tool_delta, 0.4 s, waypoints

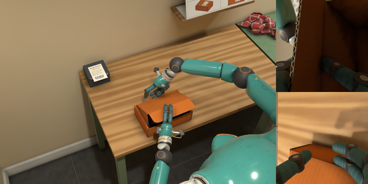R 35 1271 1037, -53 84 -8, 73 50 47, 32, tips 0 -25 145, 12 24 147, -12 26 147. L 113 1210 909, 12 -19 98, -9 98 20, 0, tips 0 7 144, 12 -12 148, -12 -9 147. Base. Camera 1364, -2 77 64, 100 2 0

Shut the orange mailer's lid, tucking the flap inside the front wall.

R497499501500499501498i500500500m500496499 L500509499497498499499t500499499i500510496m500503499 B500500500
